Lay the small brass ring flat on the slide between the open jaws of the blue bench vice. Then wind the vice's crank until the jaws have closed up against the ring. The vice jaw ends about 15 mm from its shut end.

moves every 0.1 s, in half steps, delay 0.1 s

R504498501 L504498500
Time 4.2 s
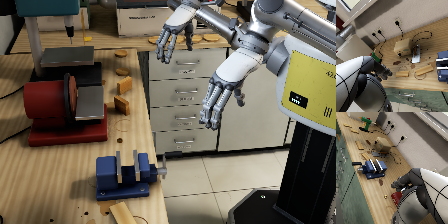C534 R511627526500600500428500430104t509490633i525612635m507613635r489613631e519614621 L534618430500600500572500570104t509510633i525388635m506387635r489387631e624588401

Ri499500500m500498500
Ri497500500m499479498r500489501
R503498499i494500500m498453484r499455493
Ri493500499m500441458r499437468
Rm501457454r500445443
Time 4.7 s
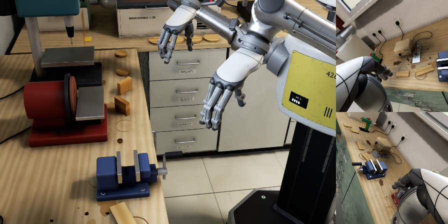C534 R511627526500600500428500430083t509490633i519612635m505566619r488569623e519614621 L534618430500600500572500570104t509510633i525388635m506387635r489387631e624588401

Rm502481466r501474449
Rr501494475
Rm500499493r501499493
Rm500500495r501500497
Rt500503501i499497501
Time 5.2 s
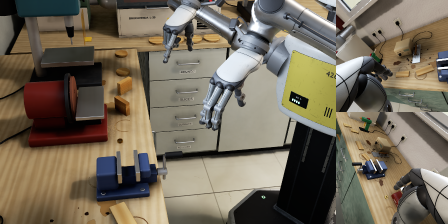C534 R511627526500600500428500430073t509490633i517612634m506547582r489542574e519614621 L534618430500600500572500570104t509510633i525388635m506387635r489387631e624588401

R500500500496506494500t501506501i499490502r500501498
R494506500489516485500t501509500i499487501
R480516496478536470500t502510500i500487500
R467524496467556453500t501510500i500489498
R461532495464566443500t502510498i501490494
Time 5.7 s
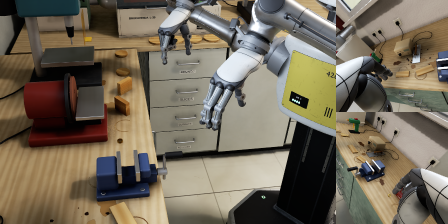C534 R509629525516598486417506445055t510501634i516597635m507547581r489543572e517619621 L534618430500600500572500570104t509510633i525388635m506387635r489387631e624588401

R464534494466570439500t502510495i500490492
R466534493468574438500t502510491i500490490
R468534494471574437500t502510490i500491494
R471534493473576438500t502510493i501490497
R472536493475576437500t502510496i500497499e513536511
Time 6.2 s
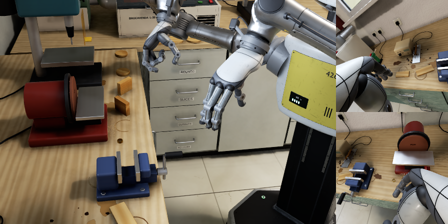C534 R499638522540567438414550498030t514517624i516580624m507547581r489543572e516639623 L534618430500600500572500570104t509510633i525388635m506387635r489387631e624588401

R473536492478576436500t501508499i500496500
R476534490481578434500i500497500
R477532489484578436500t498495503i500498500
R477532489487578435500t499501500i501490497m500500498r500500498
R479530487488580433500i500499500m500501500r500500499
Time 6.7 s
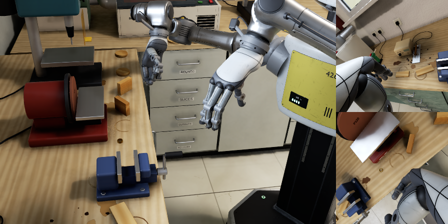C534 R490647517512534407471591530022t515523624i517575624m507547580r489543572e519647626 L534618430500600500572500570104t509510633i525388635m506387635r489387631e624588401

R480530486490580434500t500501499i501496499m500501500
R480530486492580432500t500503499i499504501m500500501r500500501
R481528484492578432500
R481526484494580433500
R481528484496580434500
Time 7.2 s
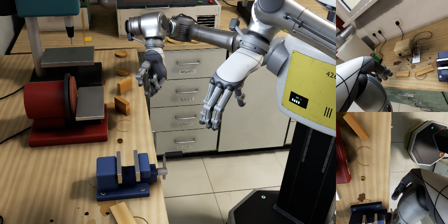C534 R481656513459537417556583509017t516527622i517574623m507547580r489543571e517642624 L534618430500600500572500570104t509510633i525388635m506387635r489387631e624588401

R479528481496580434500
R478528480496580434500
R477528482497580432500
R477528482498580433500e472502467
R475528482500580435500e470514462
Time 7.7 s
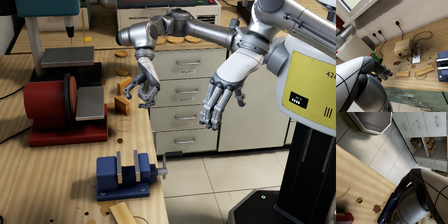C534 R473666510442569457580536451017t516527622i517574623m507547580r489543571e512635618 L534618430500600500572500570104t509510633i525388635m506387635r489387631e624588401

R475530482499580437500
R474530483499582437500
R474532483499582437500
R475534486498572445500
R477536489497560458500
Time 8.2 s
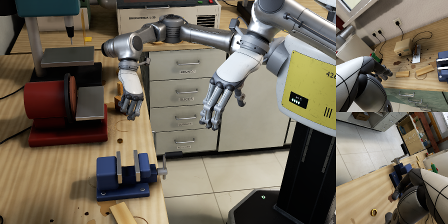C534 R467677506473596490534500406017t516527622i517574623m507547580r489543571e506639609 L534618430500600500572500570104t509510633i525388635m506387635r489387631e624588401

R480536490498542471500
R484534492500526483500
R490530494501514492500
R491524494
R494516498
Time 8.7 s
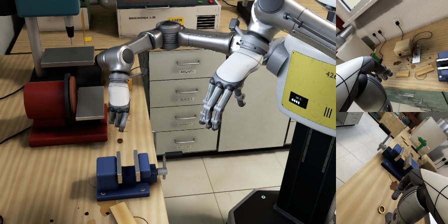C534 R463686504487599495511496401017t516527622i517574623m507547580r489543571e504643606 L534618430500600500572500570104t509510633i525388635m506387635r489387631e624588401

R498508499
hold
R503498499
hold
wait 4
R506496502
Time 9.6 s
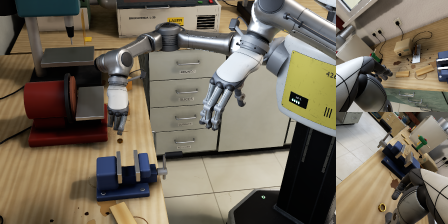C534 R462687504487599495511496401017t516527622i517574623m507547580r489543571e504644605 L534618430500600500572500570104t509510633i525388635m506387635r489387631e624588401

hold
R504496500
hold
hold
R503504497i500499500
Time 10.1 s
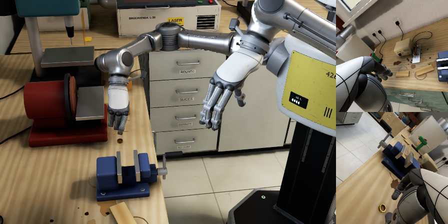C534 R462687504486599495511496401017t516527622i517574623m507547580r489543571e504644606 L534618430500600500572500570104t509510633i525388635m506387635r489387631e624588401

R502510494
R501520492
R500526489498500499500
R501530492
R502530494
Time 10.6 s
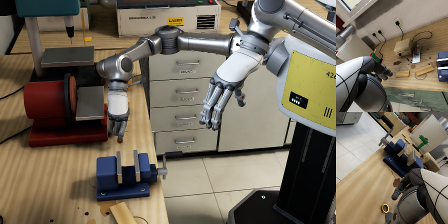C534 R462692502487599494511496401017t516527622i517574623m507547580r489543571e504647604 L534618430500600500572500570104t509510633i525388635m506387635r489387631e624588401

R501526496
R503520499
R502512501
R504508501
Rt500500501
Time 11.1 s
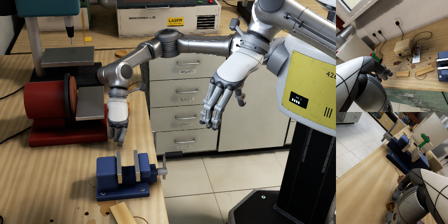C534 R462697502487599494511495401017t516527621i517574623m507547580r489543571e504650603 L534618430500600500572500570104t509510633i525388635m506387635r489387631e624588401

hold
Rt500500502
Ri500500501
Ri500499500
Rt501504501i501495500
R503508499
hold
Rt500504501i500495501
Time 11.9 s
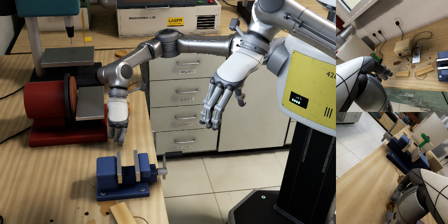C534 R462697502487599494511496401012t516530621i518570623m507547580r489543571e504650603 L534618430500600500572500570104t509510633i525388635m506387635r489387631e624588401

hold
Rt500504501
Rt501504500i501495500
Rt501504500i501495500
Rt501504500i501495500
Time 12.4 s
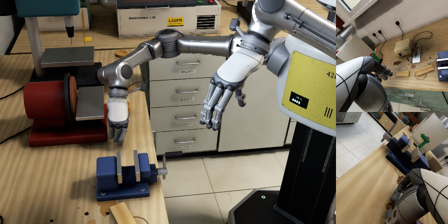C534 R462697501487599494511495401007t517534622i518567624m507547580r489543571e504650603 L534618430500600500572500570104t509510633i525388635m506387635r489387631e624588401

Rt500499500i500499500
Rt500499500m500500499r500500499
hold
hold
Rm500500499r500500499
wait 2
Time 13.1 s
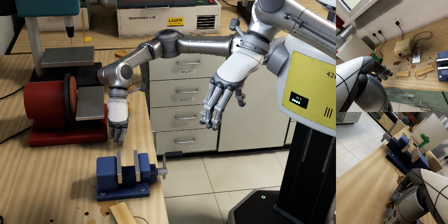C534 R462698501487599494511495401006t517535621i518567623m507547579r489543570e504651603 L534618430500600500572500570104t509510633i525388635m506387635r489387631e624588401

R503502503
R503496503
R503488503
R504478501
R503464497
R505454493t500501500 L504498500
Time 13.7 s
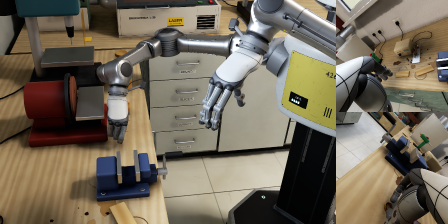C534 R462693501487599494511495401006t517534622i518566624m507547578r489543570e503648603 L534618430500600500572500570104t509510633i525388635m506387635r489387631e624588401

R506434485t500502500i500497500m500500502r500500502
R508414475499500502500t501504500i501495500
R513408462t501504500
R517416446501498503500t501504501i501495500
R521436429500498504500t500504501i500495500
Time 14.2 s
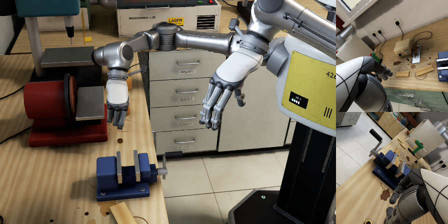C534 R464673493486599494512496401000t518539622i519561624m507547580r489543572e499640596 L534618431500600500572500570104t509510633i525388635m506387635r489387631e624588401

R519462436t501504500i500495500
R511484468t501506500i500495500
Rt500502499i500499499r500500499
Rt500502499i500499499m500500499
R502500505500500500500t500500499
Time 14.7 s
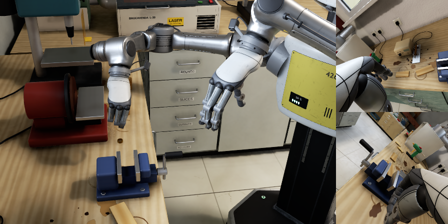C534 R466668485485599494512496401000t518543622i519557624m507547580r489543571e497640589 L534618431500600500572500570104t509510633i525388635m506387635r489387631e624588401

R500508511t499495500i499505500
R497520525t498488500i498513500m500500501
R494536543501498498500t498485500i498517500r500500501
R491546555499498497500
R489550556499498497500
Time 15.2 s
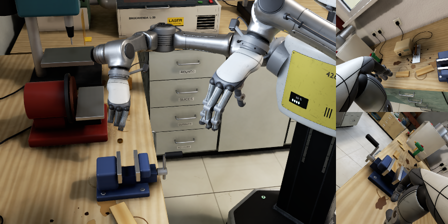C534 R464676493486599494513496401014t516529622i518573624m507547580r489543571e500642597 L534618430500600500572500570104t509510633i525388635m506387635r489387631e624588401

R492554548499498497500
R494562538501498498500
R496562526501498498500
R499548513501498498500
R500534504
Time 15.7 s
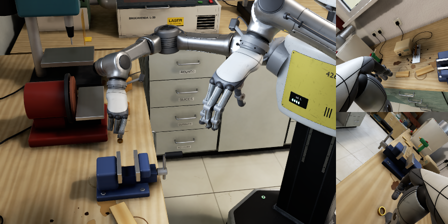C534 R462690502488599493514495401017t516527622i517575624m507547580r489543572e503646603 L534618430500600500572500570104t509510633i525388635m506387635r489387631e624588401

R502528501
R504526500 L504498500
R504520500
R502512501
R502506501500500500500
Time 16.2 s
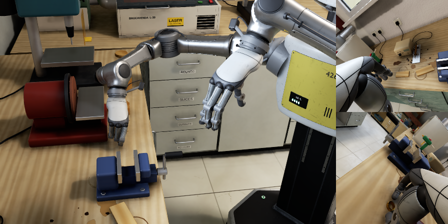C534 R462697502488599493515495401017t516527622i517575624m507547580r489543572e504650603 L534618430500600500572500570104t509510633i525388635m506387635r489387631e624588401

R502506501
Rt500500501
R503506499
Rt500499502i500499500
hold
Rt500501501i500497500
Rt501504501i501495500
hold
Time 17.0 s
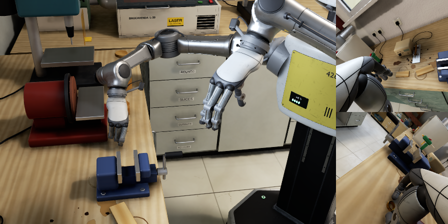C534 R462697502488599494515495401017t516527621i517574623m507547580r489543572e504650603 L534618430500600500572500570104t509510633i525388635m506387635r489387631e624588401

Ri501495500
Rt500504501i500496500
Ri500496501
Rt500504501i500496501
Rt500504501i500496501
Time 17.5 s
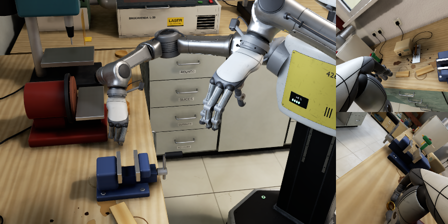C534 R462697502488599493515495401009t517531622i518567624m507547580r489543572e504650603 L534618430500600500572500570104t509510633i525388635m506387635r489387631e624588401

Rt501504500i501495500
Rt501504500i501495500
Rt500501500i500499499
Rm500500499r500500499
Rr500500498
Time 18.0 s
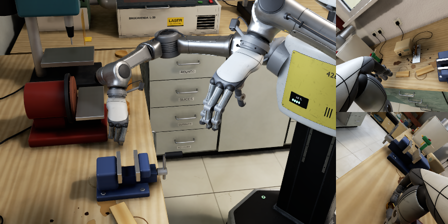C534 R462697502488599493515495401005t517535622i519565624m507547580r489543572e504651603 L534618430500600500572500570104t509510633i525388635m506387635r489387631e624588401

Ri500499500m500500498
Rt500499501
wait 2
R503502503
R503498503
R501496503
R502492501
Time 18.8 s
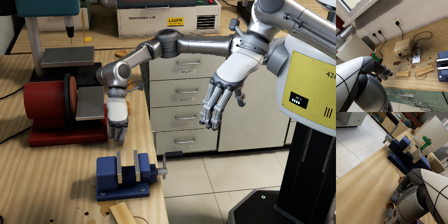C534 R462697502489599493515495401005t517535622i518566623m507547578r489543570e504650603 L534618430500600500572500570104t509510633i525388635m506387635r489387631e624588401

R502488501
R503482499
R504480500i500499500
R504480501
R502486501t500503500i500498500m500501502r500500502
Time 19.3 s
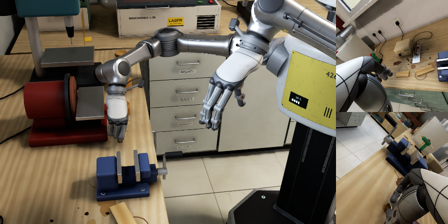C534 R462695502488599493515495401006t517534622i519565623m507547578r489543570e503649603 L534618430500600500572500570104t509510633i525388635m506387635r489387631e624588401

Rt501505500i501496500
Rt501505500i501496500
Rt501505500i501495500
Rt501505500i500496500
Rt500499500i499501500
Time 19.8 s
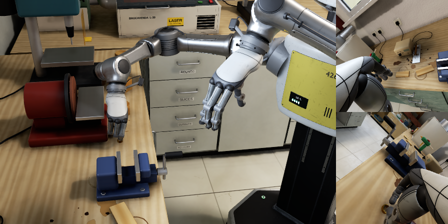C534 R462693502488599493515495401000t518539622i520561624m507547580r489543572e503648603 L534618430500600500572500570104t509510633i525388635m506387635r489387631e624588401

R504498500498500499500t499495500i499507500
R505500498494500500500t499491500i499510500
R503502499494500500500t498490500i498512500
R503502499t499492500i499508500
R503504499
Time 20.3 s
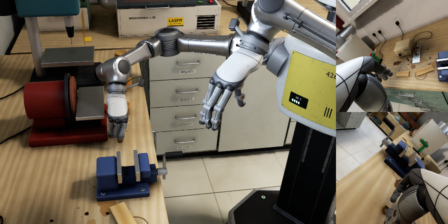C534 R462694502489599490515492401011t517532622i518570624m507548580r489543572e504649604 L534618430500600500572500570104t509510633i525388635m506387635r489387631e624588401

R503508499
R504512501
R504512501
R502512501
R502510501
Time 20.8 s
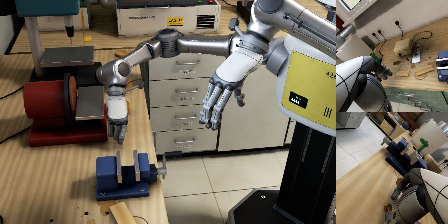C534 R462696502489599490515492401015t516529622i518573624m507548580r489543572e504651604 L534618430500600500572500570104t509510633i525388635m506387635r489387631e624588401

R502506501
hold
hold
Rt500501501i500498500
Rt500504501i500495500
R504504500
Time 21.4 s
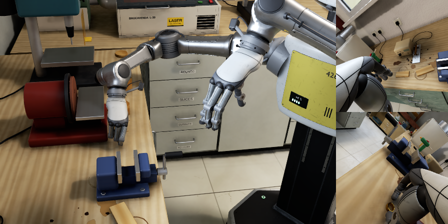C534 R462697502489599490515492401014t516529621i518572624m507548580r489543572e504651604 L534618430500600500572500570104t509510633i525388635m506387635r489387631e624588401

Ri501495500
Rt501504501i501495500
Ri501495500
Rt500504501i500495500
Rt500499501i500499500
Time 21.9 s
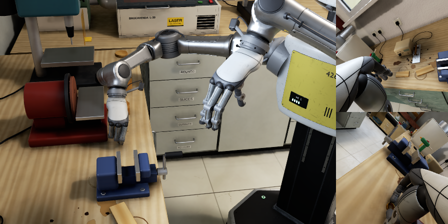C534 R462697502489599490515492401006t517534622i519565624m507548580r489543572e504651604 L534618430500600500572500570104t509510633i525388635m506387635r489387631e624588401

Rm500499499r500500499
Ri500500499r500500498
hold
R502504501m500500499
Rt500500501
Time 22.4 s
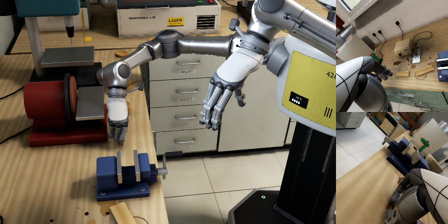C534 R462697502489599490515492401006t517533622i519565623m507547579r489543570e504651604 L534618430500600500572500570104t509510633i525388635m506387635r489387631e624588401

hold
R502500501
R502498501
hold
hold
R502496501
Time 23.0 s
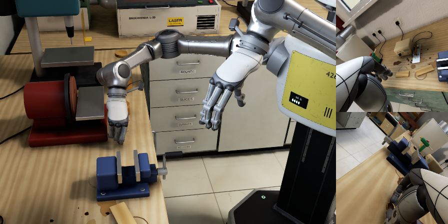C534 R462697502489599490515492401006t517534622i519565623m507547579r489543570e504651604 L534618430500600500572500570104t509510633i525388635m506387635r489387631e624588401

R502494501
R503490499i500499500
R503486499t500501499
R504484501i500499500
R504486501t500502500m499500502r500500502
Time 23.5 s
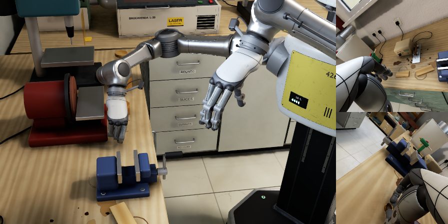C534 R462695502489599490515492401006t517534622i519564623m507547578r489543570e504650604 L534618430500600500572500570104t509510633i525388635m506387635r489387631e624588401

R503490499t500504500i500496500
hold
Rt501505500i501495500
R504498501t501504500i501495500
Rt501504500i501495500
